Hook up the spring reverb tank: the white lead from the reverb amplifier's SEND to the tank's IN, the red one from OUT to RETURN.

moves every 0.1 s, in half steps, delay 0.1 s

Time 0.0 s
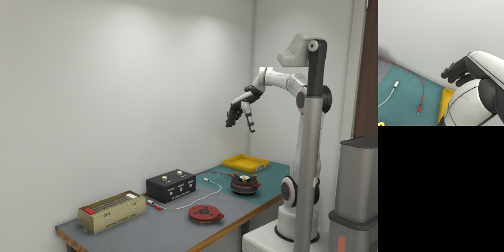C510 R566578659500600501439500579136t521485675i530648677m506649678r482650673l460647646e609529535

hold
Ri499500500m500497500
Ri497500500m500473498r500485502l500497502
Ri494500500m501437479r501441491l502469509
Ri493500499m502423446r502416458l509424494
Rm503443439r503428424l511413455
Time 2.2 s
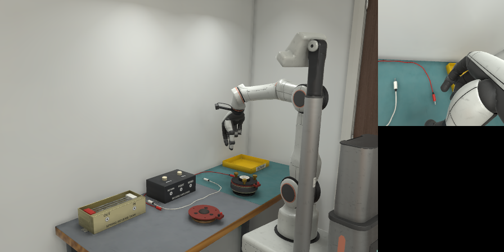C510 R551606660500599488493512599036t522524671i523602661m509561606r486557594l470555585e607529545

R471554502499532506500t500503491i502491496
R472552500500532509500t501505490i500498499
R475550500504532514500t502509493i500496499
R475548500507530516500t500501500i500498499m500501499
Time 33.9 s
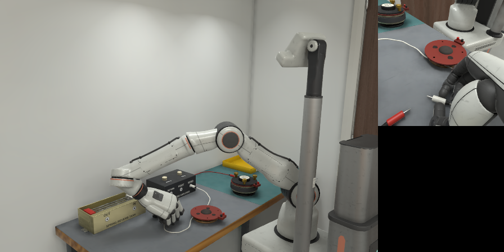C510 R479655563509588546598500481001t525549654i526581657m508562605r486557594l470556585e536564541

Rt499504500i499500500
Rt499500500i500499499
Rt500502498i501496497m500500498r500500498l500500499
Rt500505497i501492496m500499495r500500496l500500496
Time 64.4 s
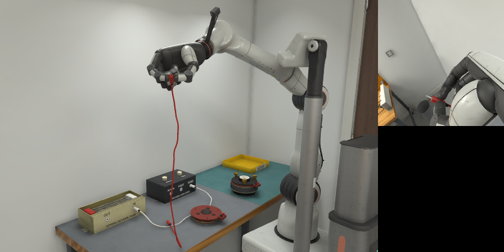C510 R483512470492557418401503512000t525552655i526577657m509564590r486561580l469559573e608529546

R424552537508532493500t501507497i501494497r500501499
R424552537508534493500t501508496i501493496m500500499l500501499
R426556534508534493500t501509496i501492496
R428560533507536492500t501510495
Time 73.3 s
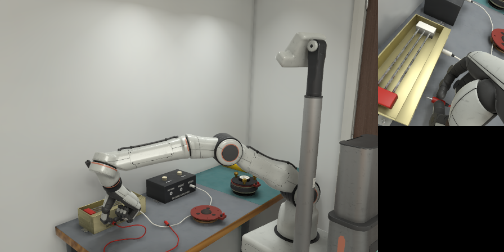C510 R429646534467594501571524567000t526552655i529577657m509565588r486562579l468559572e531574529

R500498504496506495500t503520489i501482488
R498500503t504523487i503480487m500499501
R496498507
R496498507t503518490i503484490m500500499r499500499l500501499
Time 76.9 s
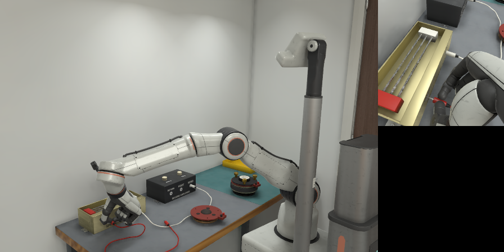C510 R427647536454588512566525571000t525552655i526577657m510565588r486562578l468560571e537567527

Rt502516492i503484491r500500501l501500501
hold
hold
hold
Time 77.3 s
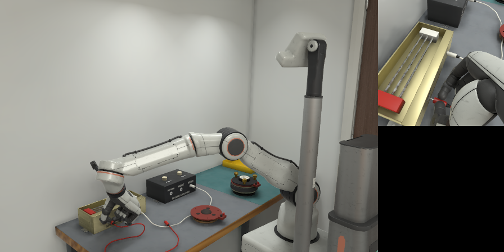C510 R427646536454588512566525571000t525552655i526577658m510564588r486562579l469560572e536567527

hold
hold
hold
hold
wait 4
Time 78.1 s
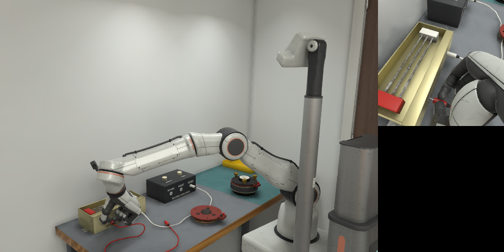C510 R427646536454588512566525571000t525552655i526577658m510564588r486562579l469560572e536567527

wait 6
R499498502498500499500
R498498503497502498500
R496498507t502518491i503483490
R492498509t502521489i504480488
R492500509t503523487i504477485
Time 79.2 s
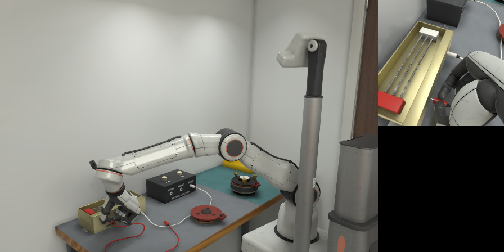C510 R426646537455588511567525570000t524553655i529578658m510564588r486562579l469560572e535569528

R490498510t504525485i502475482
R489500512t506528484i505472480
R486500513t508530482i507470478
R485500514
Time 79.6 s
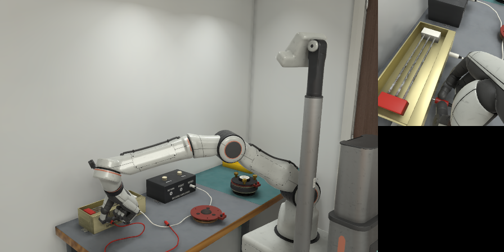C510 R425646538455589511567525570000t521554654i526578658m510564588r486562579l469560572e534570528

R487500515
R488500514
hold
R490500513
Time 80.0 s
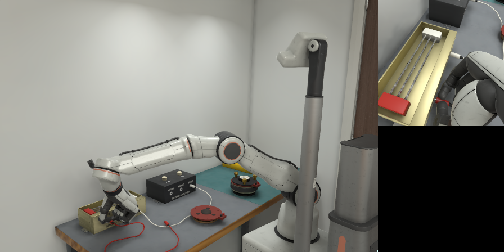C510 R424646538455588511567525569000t520554654i526578658m510564588r486562579l469560572e533571528

hold
hold
R496498507
R502498501
R502498501
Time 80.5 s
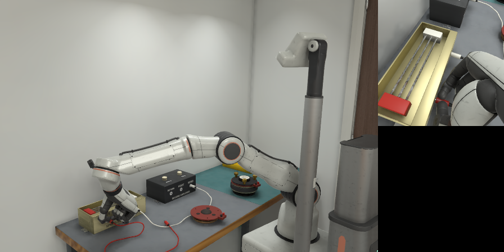C510 R424646538455588512567525570000t520554654i526578658m510564588r486562579l469560572e534570528

hold
R501498503
hold
Rt506523487i505476484
Rt502508496i502491495
Rt500499500i500501500
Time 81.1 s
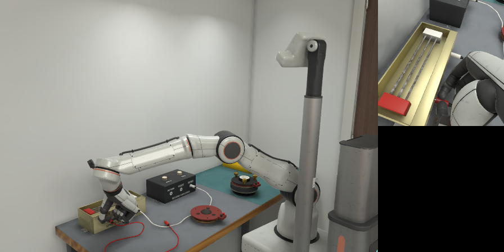C510 R424646538455589511567525570000t521554654i526578658m510564588r486562579l469560572e534570528

hold
Rt500498500i500502500
Rt500497500i499503500
Rt501494500i499507499m500499503r500499502l500499502
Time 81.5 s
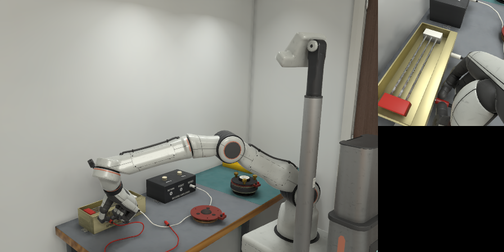C510 R424646539455588511567525570000t521551654i526580658m510564588r486562579l469560572e534570528

Rt502491501i498509499m500498509r500500505
Rt503495500i500506499m500497510r500498506l501497507
Rt502499500i500502499m499498511r500497510l501498504
Rt501502500m499500508l501498508
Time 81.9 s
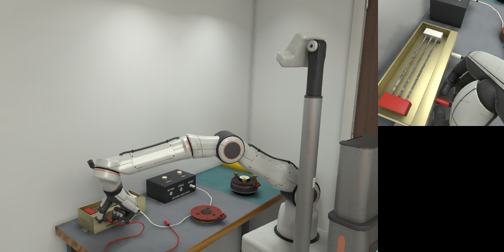C510 R424646539455588511567525570009t523544655i525588657m509561599r486559586l469557578e534570528

Rt501502500i500499500m499501506r499500504
Ri500499500r500500503l501499506
Rm500500502r500499502
Rr500499502
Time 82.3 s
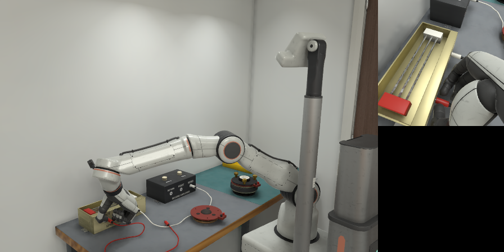C510 R424646539455588511567525570007t524546655i525588657m509562604r486558592l470556584e534570528

R503498499r500499501
R508500493
R514502487
hold
hold
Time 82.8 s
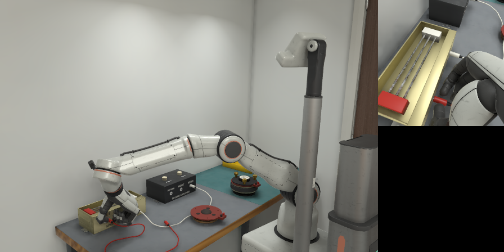C510 R426647537455588511567525570007t524546655i525588657m509561605r486557594l470555585e535569528

R502498501
hold
Rt500502500i500497500
Rt500504500i500495500
Rt500504500i500495500
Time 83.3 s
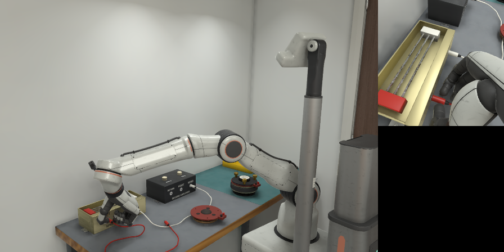C510 R426647537455588511567525570005t524547655i525586657m509561605r486557594l470555585e535569528

Rt500504500i501494500
Rt500503500i501494500
Rt500503500i501494500
Rt500499500i500498499
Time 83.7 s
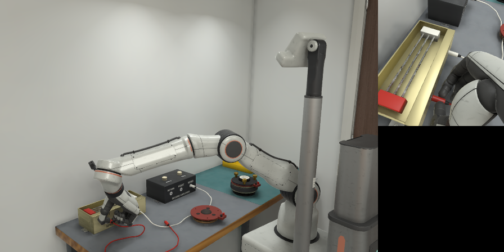C510 R426647537455588511567525570000t524551655i526581658m509561605r486557594l470555585e535569528

Rt501511495i502488493m500500498r500500498l500500498
Rt503522488i504477486m500500495r500500496l501500496
Rt504530482i506471480r500500496
Rm500500495r500500496l501501496
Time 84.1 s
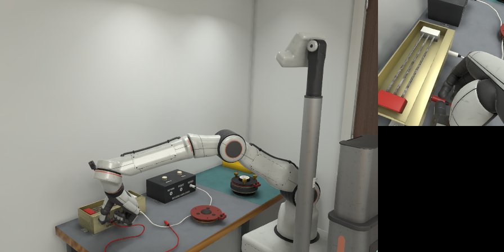C510 R426647537455588511567525570000t525553654i527578657m509561602r486557591l470555582e535569528

Rm500500496r500500496l501501496
Rm500500496r500501496
Rm500500496r500501496l500501497
Rt505528483m500500496r500501496l500501497
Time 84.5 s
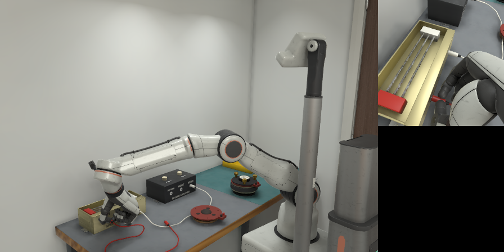C510 R426647537455588511567525570000t524554654i527578657m509562597r486557586l470556578e535569528

Ri506472481m500500496r500501496l500501497
Rm500500496r499501496l500501497
hold
Rt505529483m500501497r499502498l500501498
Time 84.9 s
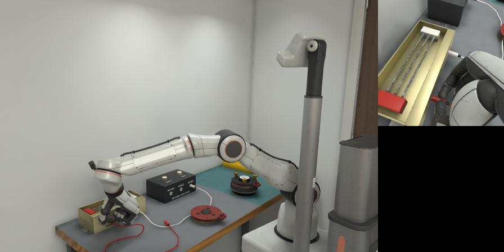C510 R426647537455588511567525570000t524554654i526578657m509562591r486558581l469558574e535569528

hold
Rm500502499r500502499l500501499
R503498499
hold
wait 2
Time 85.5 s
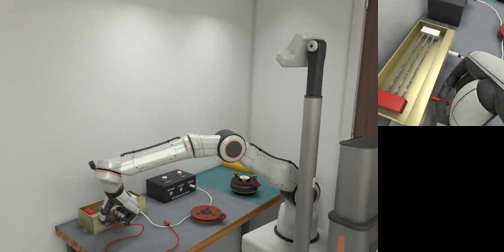C510 R426647537455588511567525570000t524554654i526578657m509564589r486560580l469559572e535569528

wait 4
R502498501
R499498502
R497498505
R494498506
R493498508
R492498509
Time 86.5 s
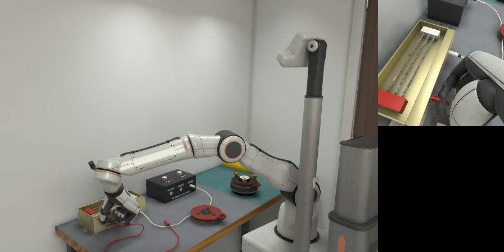C510 R425647537455589511567525570000t524554654i526578657m509564589r486560580l469559572e534570528

R492498509
R492498509
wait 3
R496498507t505525485i506474483m500501499r500501499
R498498503t504521488i505478486
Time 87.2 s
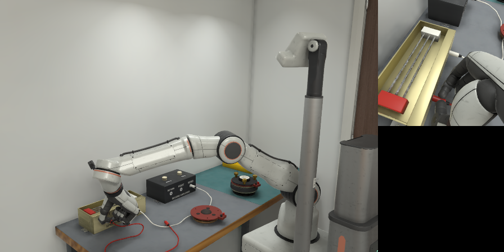C510 R425647537455588511567525569000t523554654i526578657m509564589r486560580l469559572e534570528

R502498501t503517491i504481489
R505498498t503514493i503484491
Rt502512494i503486493
Rt502512494i503487493
